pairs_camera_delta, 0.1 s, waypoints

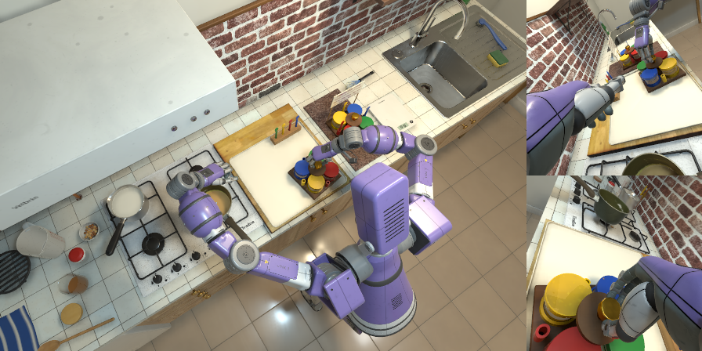R 242 -51 1406, 0 38 92, -100 5 -2, 27, tips 15 26 124, 25 70 125, 7 68 124, -10 40 60. L -164 30 1197, 8 35 94, -64 74 -22, 0, tips 65 -95 80, 23 -80 105, 5 -84 111, -13 -79 106. Base. Camera 1411, 1 -40 -92

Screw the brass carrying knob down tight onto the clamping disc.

R: position x=-1 y=+1 z=+0 rotation rx=-0.5 ry=+19.5 rz=+45.7 grip=-14 thumb thumb_x=+2 thumb_y=+15 thumb_z=-4 index index_x=-2 index_y=-9 index_z=-2 middle middle_x=+0 middle_y=-6 middle_z=-2 ring ring_x=+0 ring_y=+1 ring_z=-3 | L: position x=-1 y=+0 z=+0 rotation rx=-0.1 ry=+0.1 rz=-0.2 thumb thumb_x=+0 thumb_y=+0 thumb_z=+0 index index_x=+0 index_y=-1 index_z=+0 middle middle_x=+0 middle_y=-1 middle_z=+0 ring ring_x=+0 ring_y=+0 ring_z=+0 | base forward=+0 left=+0 turn_left=+0.0
